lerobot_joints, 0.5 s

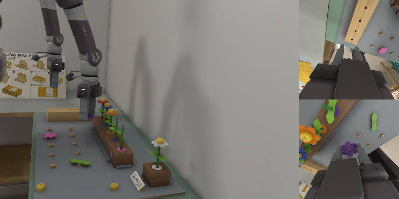R joints -25 40 30 85 1 25 59, 430 -11 154, 0 0 -100, -56 -83 0, 48. L joints 35 23 37 105 0 15 -25, 322 375 181, -1 0 -100, 18 -98 0, 33. Torso joints 862. Base. Camera 268 -1025 491, 36 90 -25, 93 -35 10
{"right_j1.pos": -25.5, "right_j2.pos": 40.0, "right_j3.pos": 29.8, "right_j4.pos": 85.1, "right_j5.pos": 0.7, "right_j6.pos": 25.1, "right_j7.pos": 58.7, "right_grip.pos": 51, "left_j1.pos": 35.3, "left_j2.pos": 23.5, "left_j3.pos": 37.0, "left_j4.pos": 104.9, "left_j5.pos": 0.1, "left_j6.pos": 14.9, "left_j7.pos": -25.2, "left_grip.pos": 35, "t1.pos": 861.8, "forward.pos": 0.0, "left.pos": 0.0, "turn_left.pos": 0.0}

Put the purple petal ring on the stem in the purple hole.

{"right_j1.pos": -17.3, "right_j2.pos": 49.6, "right_j3.pos": 20.4, "right_j4.pos": 69.8, "right_j5.pos": 0.5, "right_j6.pos": 40.2, "right_j7.pos": 47.2, "right_grip.pos": 41, "left_j1.pos": 35.4, "left_j2.pos": 23.4, "left_j3.pos": 37.0, "left_j4.pos": 105.0, "left_j5.pos": 0.1, "left_j6.pos": 14.9, "left_j7.pos": -25.2, "left_grip.pos": 35, "t1.pos": 861.7, "forward.pos": 0.1, "left.pos": -0.1, "turn_left.pos": 0.0}
